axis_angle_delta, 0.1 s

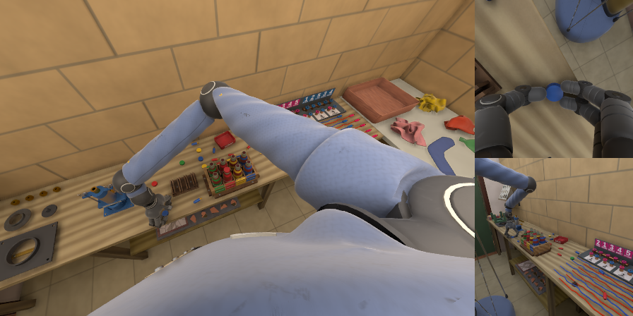R 448 285 822, 0 0 -100, -88 47 0, 22, tips 0 -24 158, 15 20 160, -15 21 160. Base. Head -15 57. Camera 125 -18 1724, 52 -14 -84, -26 -97 0

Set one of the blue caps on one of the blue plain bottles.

position: 0.0 0.0 1.2; gripper: 0.7; thumb: 0.0 0.4 -0.1; index: 0.0 -0.5 -0.2; middle: 0.0 -0.4 -0.1
